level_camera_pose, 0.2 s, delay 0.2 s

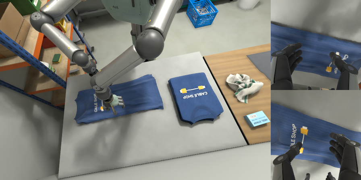R -316 778 413, 0 100 0, 85 0 53, 79, tips 0 -49 145, 23 47 147, 0 47 147, -23 47 147. L -217 787 255, 0 100 1, -94 1 -34, 78, tips 0 49 145, 23 -47 147, 0 -47 147, -23 -47 147. Base. Camera 1709, -9 90 42, 99 10 0
R421694353500600500585500553079t500500500i500500500m500500500r500500500 L446697314500600501406501466078t500500500i500500500m500500500r500500500 B500500500

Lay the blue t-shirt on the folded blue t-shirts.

R432700358501600500593499537079 L445702313501600501403501478079
